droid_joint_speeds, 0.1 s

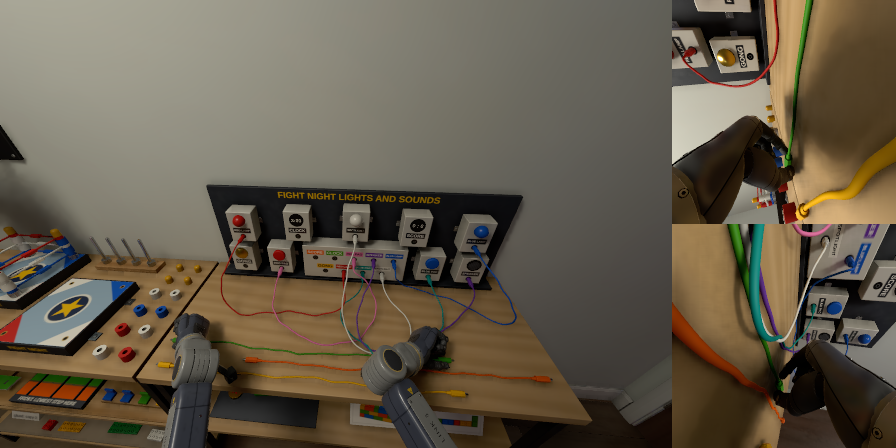R joints 10 12 -43 91 -56 -90 17, 472 -237 10, -5 -80 -59, 99 -12 8, 8, tips 12 30 124, 16 63 125, 6 44 74, -10 40 66, -22 39 60. L joints 21 1 -2 99 -35 -43 -23, 466 459 11, 5 81 -59, -100 0 -8, 7, tips 13 -31 124, 16 -63 125, 6 -44 74, -10 -40 66, -21 -39 60. Torso joints 544. Base. Camera 120 7 627, 84 7 -54, 8 -100 0

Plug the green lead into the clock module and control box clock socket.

[0.00, 0.00, 0.00, 0.00, 0.00, 0.00, 0.00, 0.95, -0.007, 0.025, 0.000, 0.008, -0.025, 0.000, 0.000, 0.000, 0.000, 0.000, 0.000, 0.000, 0.000, 0.000, 0.000, 0.00, 0.00, 0.00, 0.00, 0.00, 0.00, 0.00, 0.94, 0.002, -0.033, -0.004, 0.001, 0.031, 0.000, 0.000, 0.000, 0.000, 0.000, 0.000, 0.000, 0.000, 0.000, 0.000, 0.000, 0.000, 0.000, 0.00]
